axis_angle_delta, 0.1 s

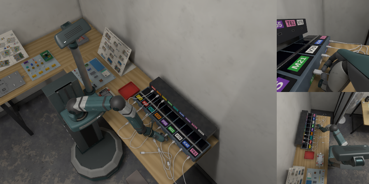R 532 446 28, 2 69 -73, 100 -3 0, 0, tips 13 39 104, 18 57 110, 6 44 63. Base. Camera 997 -147 1703, -46 34 -82, 63 77 -3

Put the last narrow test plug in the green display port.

position: 0.0 0.4 0.3; rotation: 0.56 -0.72 0.42 0.5; thumb: 0.7 1.6 -0.9; index: 0.5 -2.1 -1.5; middle: 0.0 0.0 0.0
base: 0.0 0.0 0.0
